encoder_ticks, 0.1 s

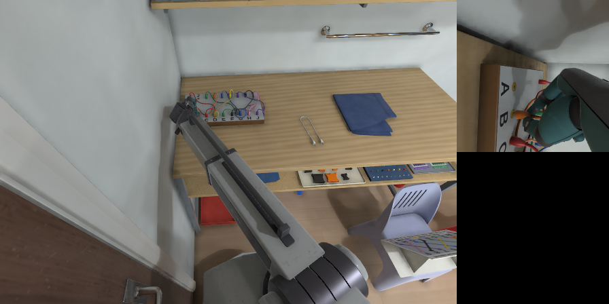R joints -26 82 185 -44 -41 0, 805 253 892, 40 -57 -72, 82 57 1, 0, tips 15 43 121, 16 59 122, 6 36 83, -8 29 70, -16 30 60. Torso joints 635. Base. Head -5 53. Camera 28 166 1606, 60 -5 -80, -8 -100 0
1748,2985,185,1546,1577,2044,0,15,43,121,16,59,122,6,36,83,-8,29,70,-16,30,60,635,0,0,2048,1995,2654

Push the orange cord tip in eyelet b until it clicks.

1748,2983,186,1545,1577,2045,0,17,59,115,18,45,118,7,35,79,-8,28,66,-16,31,59,635,0,0,2048,1995,2654
